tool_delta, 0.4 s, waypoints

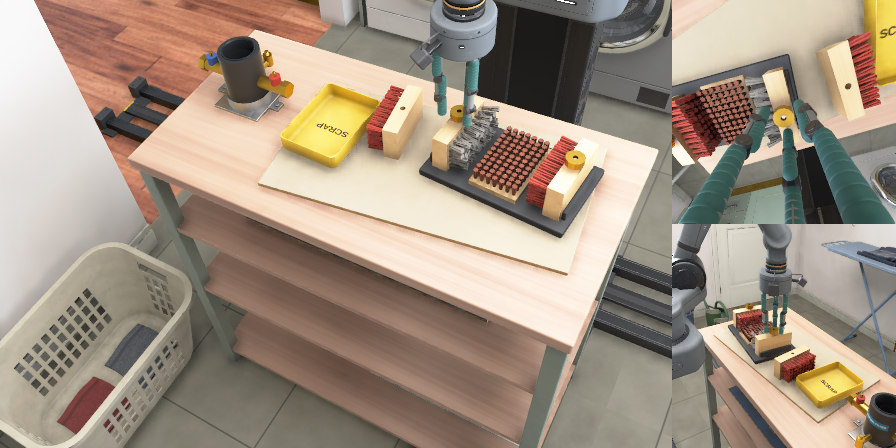R 126 841 905, 0 100 0, -99 0 15, 42. Base. Camera 961, -8 78 62, 99 10 0

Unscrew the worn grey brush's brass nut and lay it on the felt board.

R500500505500500500479 B500500500
